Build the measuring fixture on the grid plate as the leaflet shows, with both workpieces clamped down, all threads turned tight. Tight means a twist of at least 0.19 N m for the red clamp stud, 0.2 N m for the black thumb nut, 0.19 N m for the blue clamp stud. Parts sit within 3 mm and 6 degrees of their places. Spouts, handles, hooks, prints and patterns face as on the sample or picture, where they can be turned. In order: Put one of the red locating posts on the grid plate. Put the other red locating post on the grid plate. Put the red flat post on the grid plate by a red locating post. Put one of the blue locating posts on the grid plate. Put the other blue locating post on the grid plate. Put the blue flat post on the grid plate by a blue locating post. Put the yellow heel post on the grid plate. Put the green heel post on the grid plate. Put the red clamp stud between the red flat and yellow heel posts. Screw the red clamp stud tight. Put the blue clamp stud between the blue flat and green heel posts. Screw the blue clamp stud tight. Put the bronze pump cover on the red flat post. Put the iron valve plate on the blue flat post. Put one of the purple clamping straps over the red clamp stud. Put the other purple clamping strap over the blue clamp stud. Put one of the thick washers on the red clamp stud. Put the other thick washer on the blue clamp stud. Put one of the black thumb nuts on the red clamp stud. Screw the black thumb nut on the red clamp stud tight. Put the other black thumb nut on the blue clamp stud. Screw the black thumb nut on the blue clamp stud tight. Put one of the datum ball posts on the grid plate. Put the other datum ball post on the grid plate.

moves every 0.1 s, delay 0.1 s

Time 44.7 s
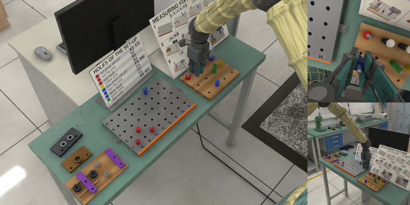C553 R528775503501600500570499572013e562628430

R447502498
R446503501
R448506505
R451510507
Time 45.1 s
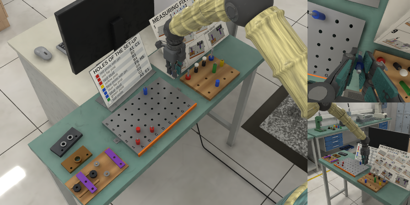C553 R504776502501600500570499572013e547635425

R463518506
R476524505
R489523503
R497517501
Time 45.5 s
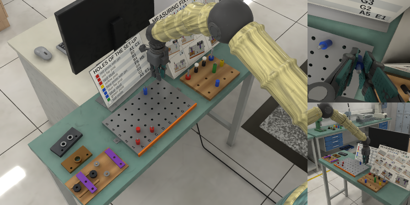C553 R490784505501600500570499572013e538649426

R501508500
hold
hold
hold
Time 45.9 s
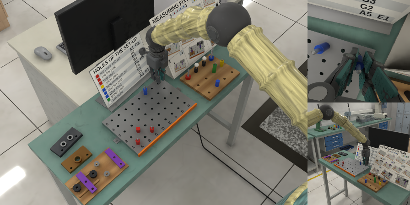C553 R490788505500600500570499572013e538653427

R500500500
hold
hold
R500500500
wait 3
R500502499
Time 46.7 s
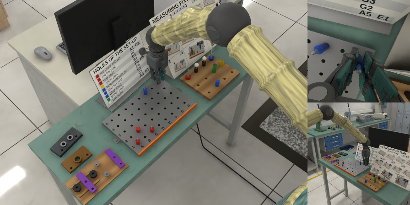C553 R490788505501600500570499572013e538653427

R500504499
R500506499500501500500
R500507500
R500510500
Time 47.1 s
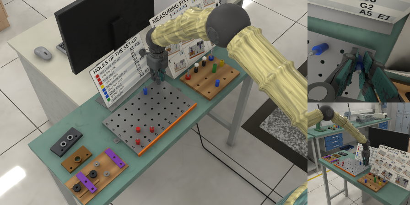C553 R490790505501600500570499571013e538654427

R500512500
R500509500
hold
hold
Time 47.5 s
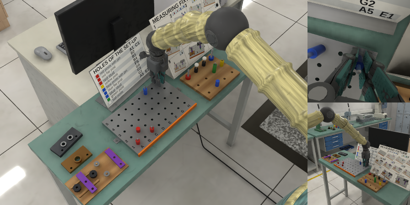C553 R490793505501600500570499571013e537657428

R500501500
R500500500500500500513
hold
hold
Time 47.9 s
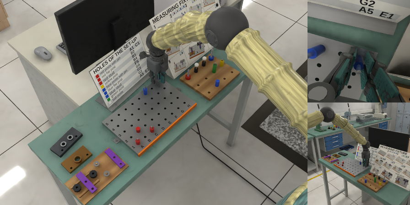C553 R490793505501600500570499571026e537657428

hold
R500497499
R500491499
R500481500
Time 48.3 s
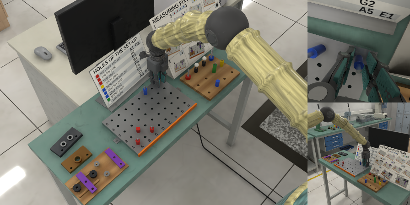C553 R490793505500600500570499571026e537657428

R503466500
R508455499
R520456498
R533465498
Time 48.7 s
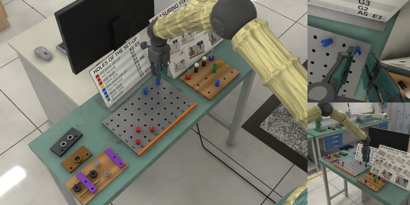C553 R493777505500600501570499571026e540646425

R544477498
R551489498499499500504e526472501
R553497497e527479504
R553501497e529483507
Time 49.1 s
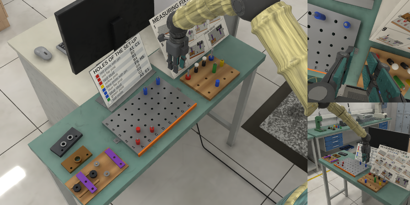C553 R513769504500600500570500571030e551630425

R553504497e529486508
R554507497e529489509
R554509497e530492510
R552510497e530494510
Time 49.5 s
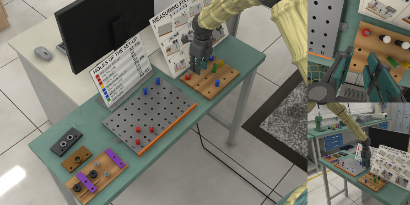C553 R537771502500600500570500571030e564624428

R545511498
R537512498
R523512498
R510511499
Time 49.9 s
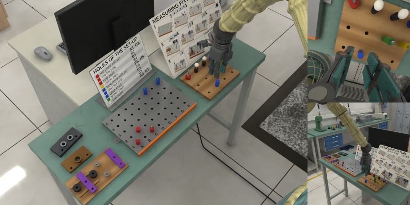C553 R555776502500600500570500571030e576623433

hold
hold
hold
R500500499
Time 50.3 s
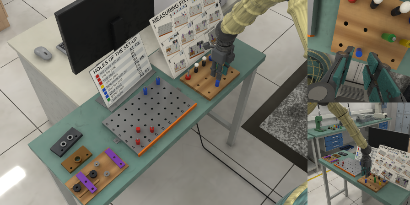C553 R557779502500600500570500572030e577624434

hold
hold
hold
R499499499
hold
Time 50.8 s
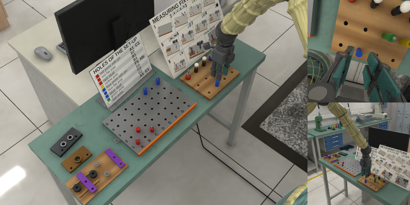C553 R557779502500600500570500571030e577624434

hold
hold
R500505500501500500500
R501511500
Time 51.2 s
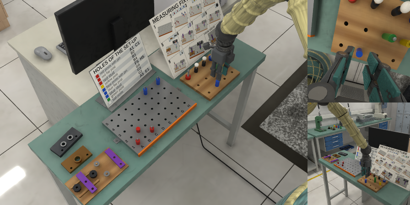C553 R556779502500600500570500571030e577624434

R500518500
R500522500
R500524499
R500522499
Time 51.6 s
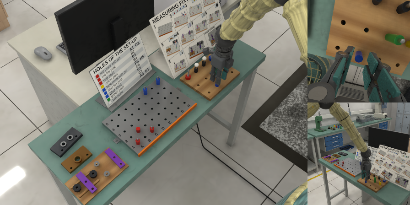C553 R557788502500600500570499571030e576629437

R500516499
R499509499
R499504499
hold
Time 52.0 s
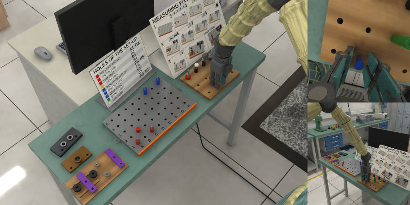C553 R557794502500600500570499572030e575635439

R500499500
R500499500500501500470
hold
hold
hold
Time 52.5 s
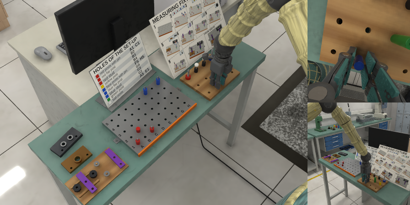C553 R557794502500600501571499571014e575635439

hold
hold
R500495499
R500488499
R495482499
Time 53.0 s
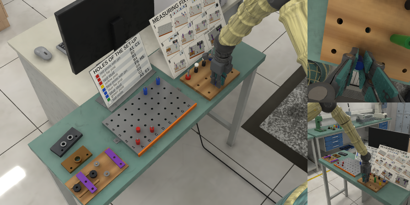C553 R557793502500600501571499571013e575635439

R488479497
R475481495
R461487493
R452492492
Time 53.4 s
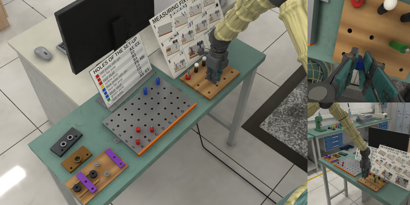C553 R549785500500600501571499571013e572629435

R450496492
R449498491
R449499491
R449499491
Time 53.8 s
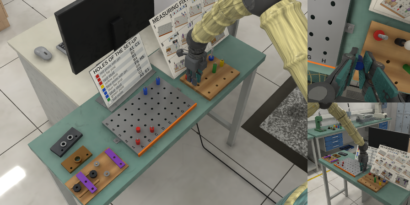C553 R527783497501600501571499571013e558631429

R448500490
R449501491
R450502492
R455504493
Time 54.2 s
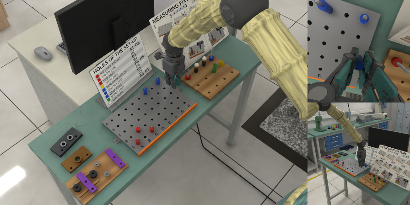C553 R504784493501600501571499571013e545636424

R464505494
R477507496
R490509498
R498508499
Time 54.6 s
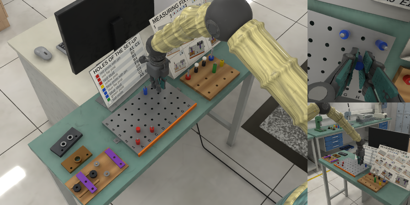C553 R490786491501600501570499571013e536642420

hold
R500500500
hold
hold
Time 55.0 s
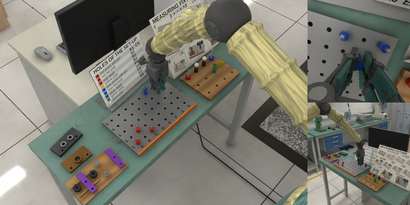C553 R490788491500600501570499571013e535644421

hold
hold
R501499500
hold
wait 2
